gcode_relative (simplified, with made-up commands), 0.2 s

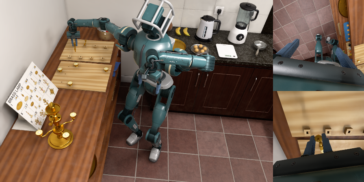R 76 -786 132, 5 5 -100, -74 67 0, 21. L 381 228 443, 0 0 -100, 0 -100 0, 110. Base. Camera 1286 806 1407, -59 -43 -68, -62 78 4

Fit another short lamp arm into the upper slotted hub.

T1 G91 G1 X0.0 Y0.0 Z0.0 A0.0 B0.0 C0.0 S0.0
M100 (base) 18.0 9.4 6.3
